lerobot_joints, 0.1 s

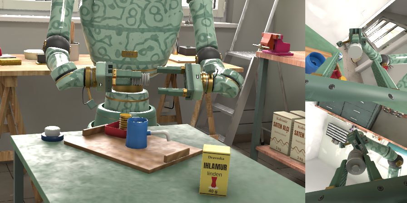R joints 37 4 -19 62 131 -92 -103, 521 22 207, -3 100 1, -80 -2 -60, 38. L joints 30 8 1 70 133 -111 -17, 513 97 205, 4 -100 0, -79 -3 62, 75. Torso joints 261. Base. Camera 1987 -14 466, -97 6 -22, 5 100 6
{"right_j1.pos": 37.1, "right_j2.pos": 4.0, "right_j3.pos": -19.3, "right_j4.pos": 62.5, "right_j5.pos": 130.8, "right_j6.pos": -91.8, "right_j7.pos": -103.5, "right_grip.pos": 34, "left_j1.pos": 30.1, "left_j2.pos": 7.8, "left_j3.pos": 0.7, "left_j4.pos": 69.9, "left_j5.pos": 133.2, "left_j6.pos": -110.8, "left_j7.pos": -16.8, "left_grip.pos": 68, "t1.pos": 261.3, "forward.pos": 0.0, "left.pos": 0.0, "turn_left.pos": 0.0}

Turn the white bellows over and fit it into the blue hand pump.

{"right_j1.pos": 36.9, "right_j2.pos": 4.1, "right_j3.pos": -19.4, "right_j4.pos": 62.9, "right_j5.pos": 130.7, "right_j6.pos": -91.6, "right_j7.pos": -103.3, "right_grip.pos": 30, "left_j1.pos": 30.5, "left_j2.pos": 6.2, "left_j3.pos": 0.2, "left_j4.pos": 69.7, "left_j5.pos": 131.1, "left_j6.pos": -109.4, "left_j7.pos": -17.2, "left_grip.pos": 68, "t1.pos": 261.3, "forward.pos": 0.0, "left.pos": -0.2, "turn_left.pos": 0.0}
